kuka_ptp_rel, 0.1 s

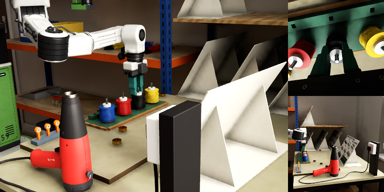R joints 33 81 -96 130 79 -91 98, 713 172 99, 0 1 -100, 1 100 1, 27. Torso joints 364. Base. Camera 1597 -908 484, -59 76 -28, 79 61 -3

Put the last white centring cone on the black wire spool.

GRIP(38.0)
